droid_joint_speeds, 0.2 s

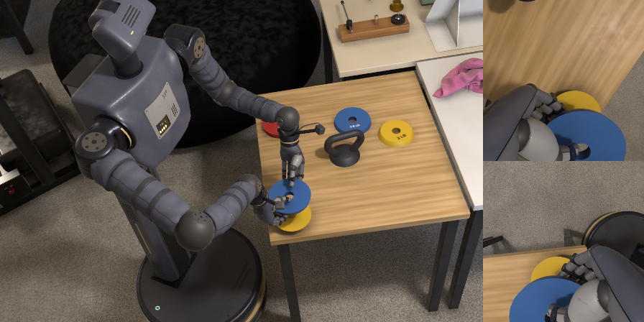R joints 79 16 -121 104 53 -45 -150, 432 53 141, 26 78 -56, -7 -57 -82, 34, tips 15 22 124, 21 72 125, 4 71 126, -13 72 121, -27 74 109. L joints -1 23 -13 113 38 -91 121, 421 148 140, 18 -82 -54, 1 -55 84, 34, tips 15 -22 125, 21 -71 125, 4 -71 125, -12 -72 122, -28 -74 110. Torso joints 811. Base. Camera 974 -872 1640, -38 53 -76, 89 44 -14

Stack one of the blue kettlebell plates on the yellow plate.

[-0.09, -0.03, -0.04, -0.14, 0.05, 0.11, -0.08, 0.80, 0.000, 0.000, 0.000, 0.000, 0.000, 0.000, 0.000, 0.000, 0.000, 0.000, 0.000, 0.000, 0.000, 0.000, 0.000, -0.02, -0.01, -0.05, -0.14, -0.02, 0.13, -0.05, 0.68, 0.000, 0.000, 0.000, 0.000, 0.000, 0.000, 0.000, 0.000, 0.000, 0.000, 0.000, 0.000, 0.000, 0.000, 0.000, 0.001, 0.000, 0.000, 0.00]
